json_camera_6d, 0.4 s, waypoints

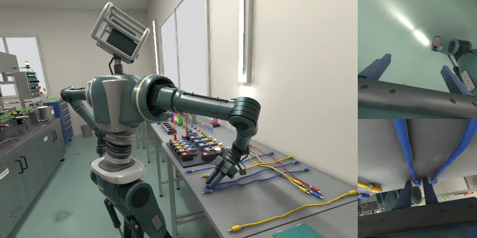R 136 280 834, -66 75 -8, 34 19 -92, 23. L -483 290 1286, 7 97 21, 73 10 -68, 110. Base. Camera 1332, -6 -97 -22
{"right": {"position": [0.136, 0.280, 0.834], "rotation": [0.675, 0.634, 0.378, 0.336, 0.192, -0.922], "gripper": 0.023}, "left": {"position": [-0.483, 0.290, 1.286], "rotation": [0.681, -0.201, 0.705, 0.730, 0.096, -0.677], "gripper": 0.110}, "base": [0.000, 0.000, 0.000]}

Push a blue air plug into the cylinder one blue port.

{"right": {"position": [0.134, 0.282, 0.833], "rotation": [0.673, 0.636, 0.377, 0.336, 0.190, -0.922], "gripper": 0.000}, "left": {"position": [-0.482, 0.290, 1.285], "rotation": [0.680, -0.201, 0.705, 0.730, 0.096, -0.677], "gripper": 0.110}, "base": [0.000, 0.000, 0.000]}
